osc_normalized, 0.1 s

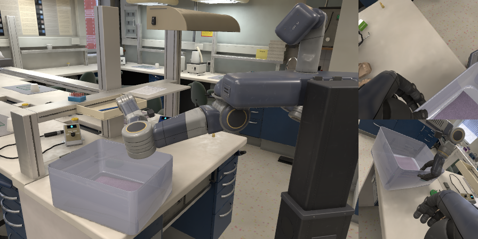R 382 140 255, -1 8 -100, -8 99 9, 40, tips 15 19 124, 21 75 126, 4 74 125, -13 75 122, -27 77 109. L 348 470 144, -33 7 -94, -69 66 30, 0, tips 17 -40 123, 23 -53 125, 5 -53 124, -12 -50 121, -28 -51 109. Camera -704 531 650, 93 -18 -31, -18 -98 3

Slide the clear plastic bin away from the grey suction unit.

[0.000, 0.000, 0.000, 0.000, 0.000, 0.000, 0.16, 0.000, 0.000, 0.000, 0.000, 0.000, 0.000, 0.000, 0.000, 0.000, 0.000, 0.000, 0.000, 0.000, 0.000, 0.000, 0.041, 0.106, 0.000, 0.003, 0.001, -0.004, 1.00, 0.000, 0.000, 0.000, 0.000, 0.000, 0.000, 0.000, 0.000, 0.000, 0.000, 0.000, 0.000, 0.000, 0.000, 0.000]
